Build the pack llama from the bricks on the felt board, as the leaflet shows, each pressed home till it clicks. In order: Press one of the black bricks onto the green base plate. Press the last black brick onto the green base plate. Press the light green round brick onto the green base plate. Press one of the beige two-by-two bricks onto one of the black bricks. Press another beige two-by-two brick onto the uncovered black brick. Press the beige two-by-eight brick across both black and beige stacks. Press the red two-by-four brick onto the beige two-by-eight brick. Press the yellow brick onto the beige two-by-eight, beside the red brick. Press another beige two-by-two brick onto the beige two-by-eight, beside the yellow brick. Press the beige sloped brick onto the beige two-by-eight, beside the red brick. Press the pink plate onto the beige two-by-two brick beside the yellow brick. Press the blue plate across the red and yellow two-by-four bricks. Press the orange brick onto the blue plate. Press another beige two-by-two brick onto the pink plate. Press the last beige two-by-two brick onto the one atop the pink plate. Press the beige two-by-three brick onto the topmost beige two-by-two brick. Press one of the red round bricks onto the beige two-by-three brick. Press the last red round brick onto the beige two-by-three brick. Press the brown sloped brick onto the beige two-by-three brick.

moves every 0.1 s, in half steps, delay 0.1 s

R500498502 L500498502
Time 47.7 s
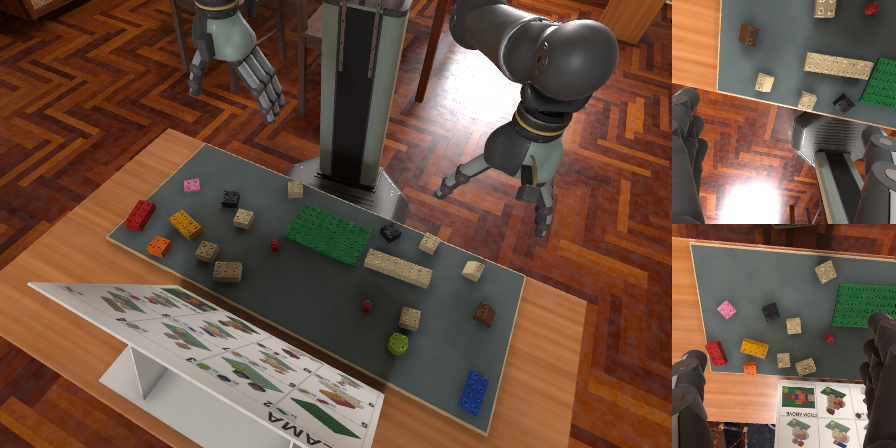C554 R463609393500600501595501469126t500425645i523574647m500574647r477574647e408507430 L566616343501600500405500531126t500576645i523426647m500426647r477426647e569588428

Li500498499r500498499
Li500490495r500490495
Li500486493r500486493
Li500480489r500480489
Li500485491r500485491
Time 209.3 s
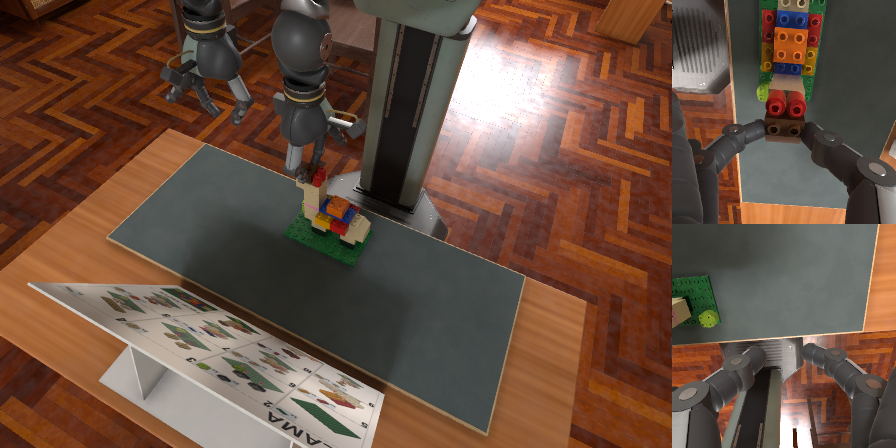C554 R457618393500600500411500546028t500476644i523599632m500522646r477602630e426517456 L496629372503600502455503411025t500522644i523412641m500479646r477421645e562527365

L503516501
L503516501
L503514501
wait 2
L503508501t500488496i500499500m500519493
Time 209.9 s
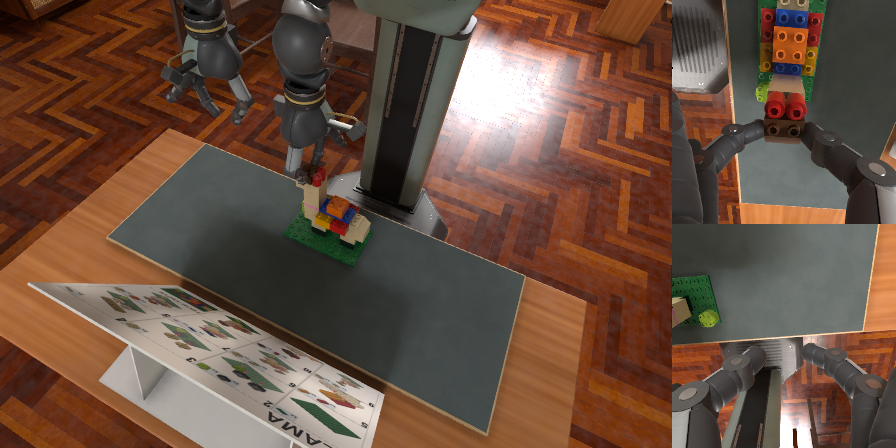C554 R457618394500600500411500546028t500476644i523599632m500522646r477602630e426517455 L496630372503600502454503411025t500522644i523412641m500479646r477421645e562528365

L503504501t500501500m500501500
L503502501m500500501
L503500503t500501500m500501500
L503498503t500501500m500501500
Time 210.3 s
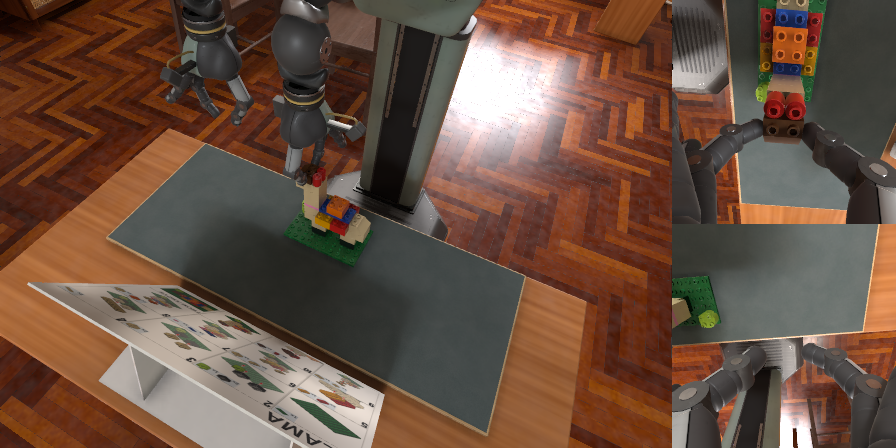C554 R457618393500600500411500546028t500476644i523599632m500522646r477602630e426517456 L496630372503600502454503411029t500523644i523412641m500477647r477421645e562528365

L504494500t500501500m500500499
L506484500t500505500m500496499r500498499
L510472498t500502500i500496497m500498499r500492496
L533460485t500505500i500494496m500496500r500489494e532472498
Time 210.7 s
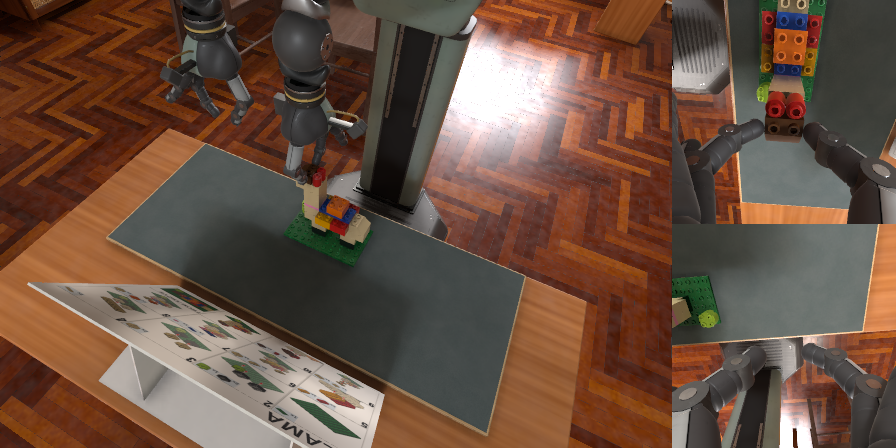C554 R457618393500600500411500546028t500476644i523599632m500522646r477602630e426517456 L496628372503600502454503411033t500526645i523412640m500475646r477420644e563527365

L558454473t500502500i500490493m500498500r500486492e559466492
L582458461t500506500i500491493m500495500r500487491e578470486
L590466456t500502500i500493494m500498500r500489492
L588472457t500505500i500496496m500495500r500496496
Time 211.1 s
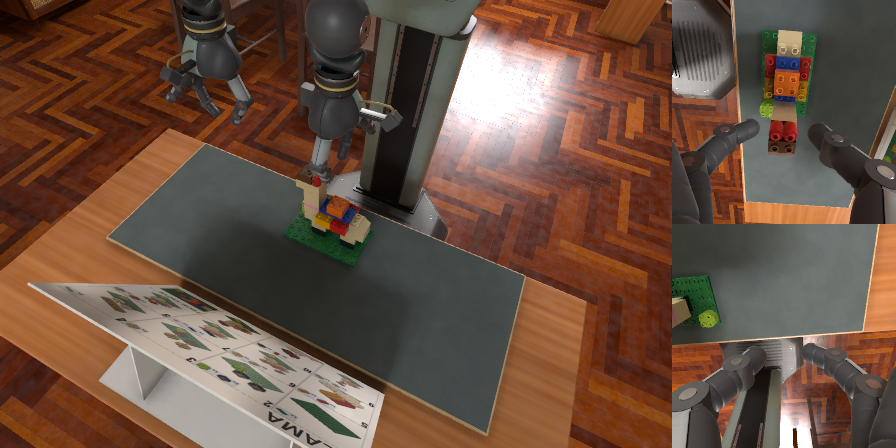C554 R457618393500600500411500546028t500476644i523599632m500522646r477602630e426517456 L512619364503600502454503411042t500531645i523402633m500471646r477404635e580519362

L579478460t500507500m500493500r500496497
L557482471t500509500m500492500r500496496
L535488484
L517494495r500497497
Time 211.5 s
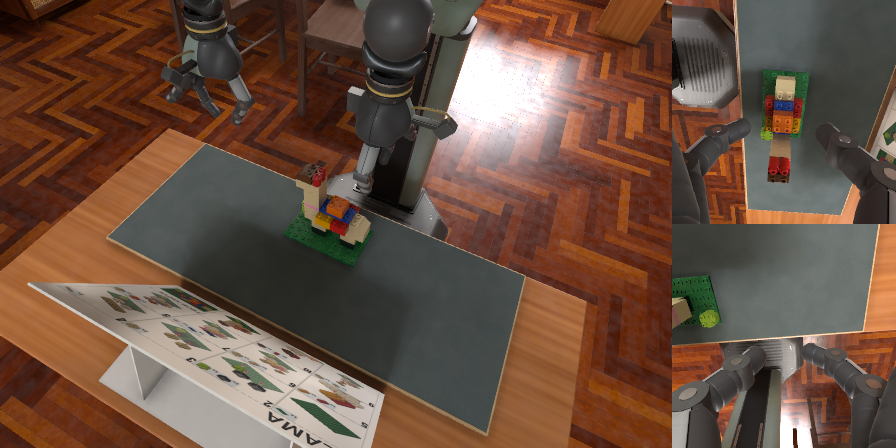C554 R457618393500600500411500546028t500476644i523599632m500522646r477602630e426517456 L524615357503600502454503411056t500538645i523403634m500464646r477399631e593518361

L506498500
Li500496497r500499499
hold
hold
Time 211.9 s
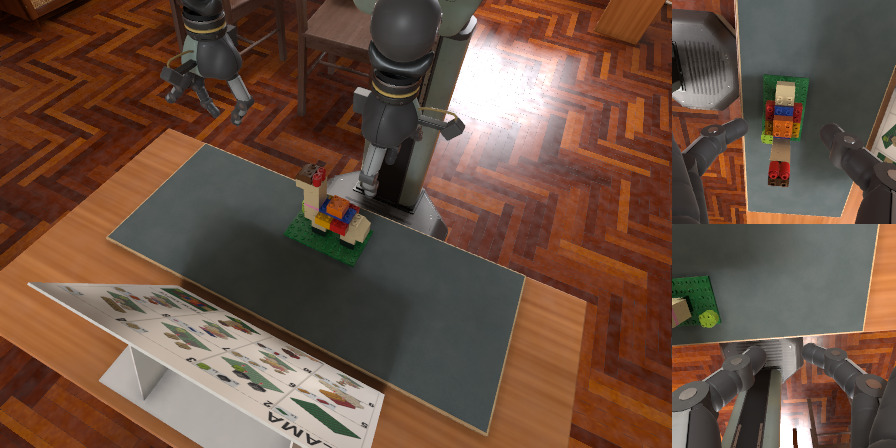C554 R457618393500600500411500546028t500476644i523599632m500522646r477602630e426517456 L525615357503600502454503411059t500539645i523402633m500463646r477398629e593518361

Li500496496
hold
L503500501i500496497
Li500498498
Li500496497
Li500498498
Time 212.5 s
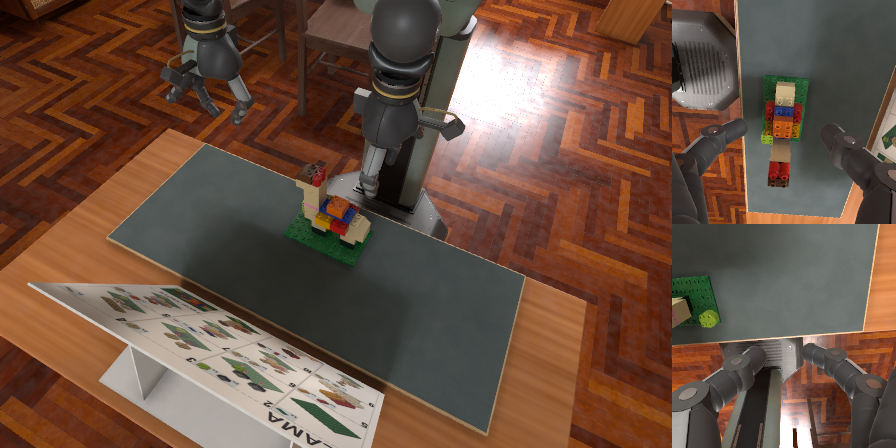C554 R457618393500600500411500546028t500476644i523599632m500522646r477602630e426517456 L525615357503600502454503411059t500540645i523399631m500463646r477398629e593518361

Li500499499
hold
Li500498498
hold
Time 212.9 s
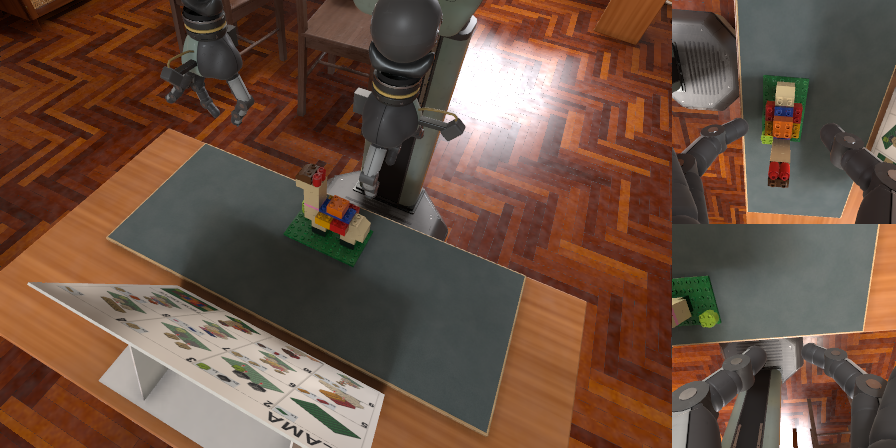C554 R457618393500600500411500546028t500476644i523599632m500522646r477602630e426517456 L525615357503600502454503411059t500540645i523399631m500463646r477398629e593518361

hold
hold
hold
hold
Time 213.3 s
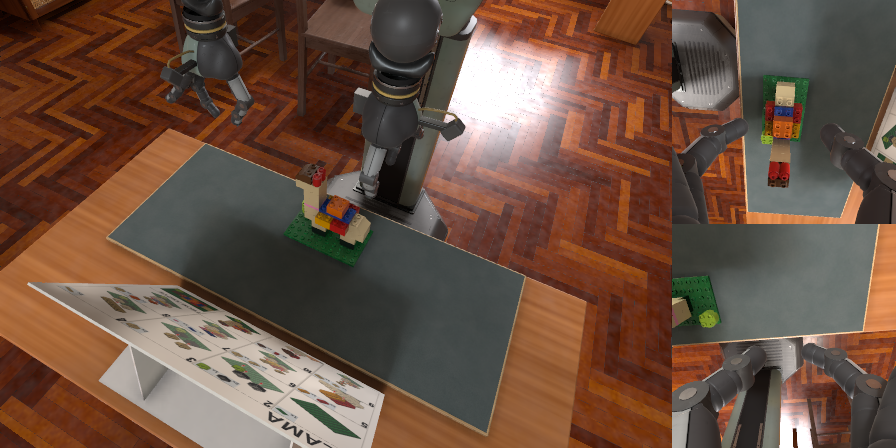C554 R457618393500600500411500546028t500476644i523599632m500522646r477602630e426517456 L525615357503600502454503411059t500540645i523399631m500463646r477398629e593518361

hold
hold
hold
hold
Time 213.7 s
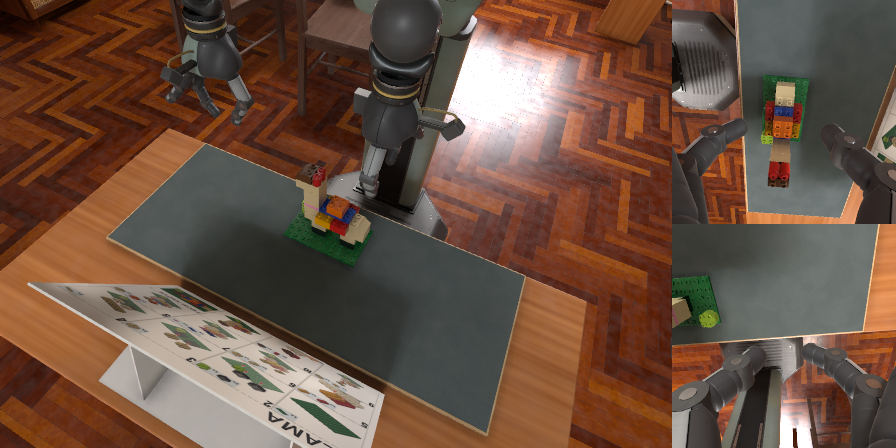C554 R457618393500600500411500546028t500476644i523599632m500522646r477602630e426517456 L525615357503600502454503411059t500540645i523399631m500463646r477398629e593518361

done
